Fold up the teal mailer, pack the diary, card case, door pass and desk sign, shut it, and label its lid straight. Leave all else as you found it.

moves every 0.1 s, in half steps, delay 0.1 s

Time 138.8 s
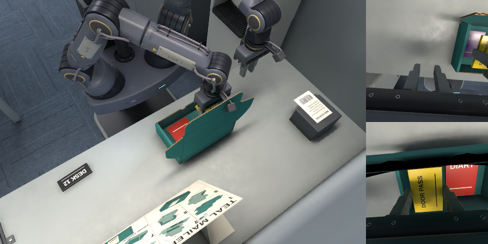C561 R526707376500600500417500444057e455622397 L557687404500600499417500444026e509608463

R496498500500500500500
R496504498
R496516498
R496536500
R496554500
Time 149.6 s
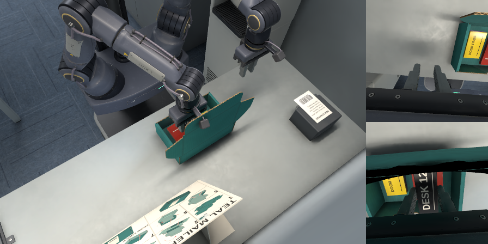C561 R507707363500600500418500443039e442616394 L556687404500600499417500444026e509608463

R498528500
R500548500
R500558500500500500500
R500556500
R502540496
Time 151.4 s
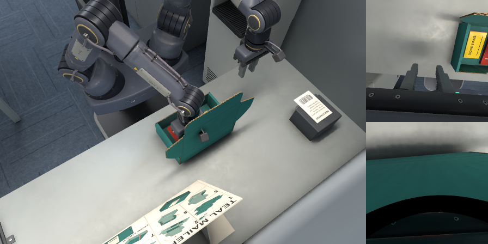C561 R508725361500600500418500443051e450621391 L556687404500600499417500444034e509608463

R498470502 L496492494502488508500
R496420504 L491478478505466524500
R486388499498486496500 L487468465507450536500
R472388493498462490500 L488466461506448540500
R461404486499442484500 L488464461506446540500
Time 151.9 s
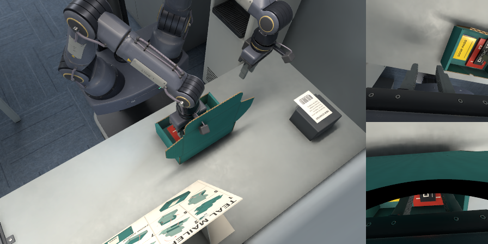C561 R506710361501600499420501440051e443617393 L555683399484599501433490426034e510610454

R453424480497432482500 L488464459508446540500
R453440476497428482500 L488464459508446540500
R457444474497426482500 L490462460506446540500
R461444468497428480500 L492462460506448538500
R463444463497426480500 L492462458506446538500e534516491
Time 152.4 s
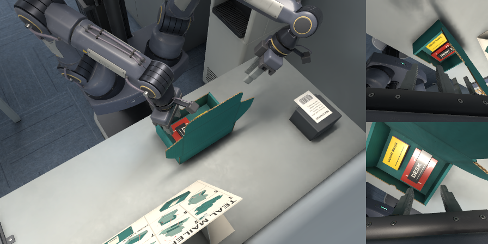C561 R495690356518598503472508404051e418611390 L552673388450586491484480403034e519617440

R470444451497426480500 L492462456506446540500e540510512
R480444441497426480500 L494460458506446540500e531506515
R495450424497430482500 L496460456506446540500
R516458407497442486500 L496462456506446540500
R521472421496460490500 L499470466505458530500
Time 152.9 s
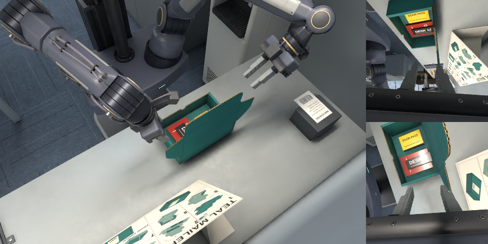C561 R489675340530594517541504409051e413614382 L551663376432565465539492408034e526620441

R511490464498482494500 L499484486501480514500
hold
hold
R500500502 L500500502
hold
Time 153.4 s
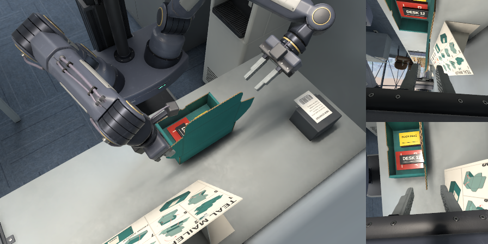C561 R492671330531593522557500418051e419619374 L550658371431556453557501418034e526619443

hold
R500498502 L500500502
hold
R500498502 L498500502
hold
hold
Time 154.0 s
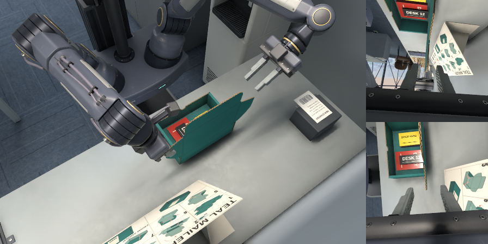C561 R492671330531593522557500418051e419619374 L551659371431556453557501418034e526619443

L475518485
L451536470500502498500
L453534472
L471522483
L486510493
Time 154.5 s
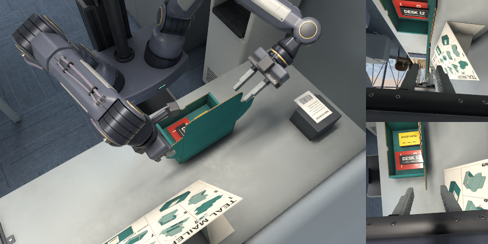C561 R492671330531593522557500418051e420619374 L542665366431556454556501417034e523618442

hold
L498498502
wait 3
L498498502498500500466
hold
hold
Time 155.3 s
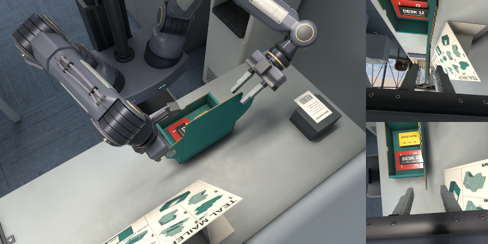C561 R492671330531593522557500418051e420619374 L541666365431556453556500417033e522618442

hold
hold
hold
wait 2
L494500510486500491500
L483502525461500474500e471464567
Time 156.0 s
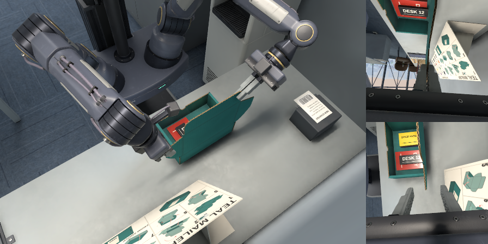C561 R492671330531593522557500418051e420619374 L541666365431556453556500417002e522618442

L474506537442500460500
L474512541432500453500
L477518535432500453500
L481520529436500455500
L483522525442502460500
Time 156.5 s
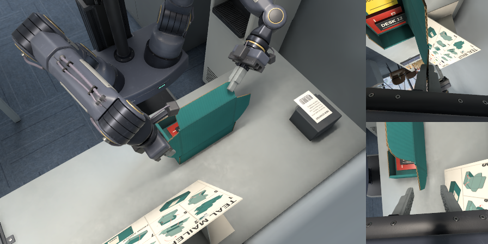C561 R492671330531593522557500418051e420619374 L536668373450545426546442433002e517610470

L485522521447502464500
L489522518449502466500
L492522512451502466500
L494522506451500466500
L496524504449500464500e520510411
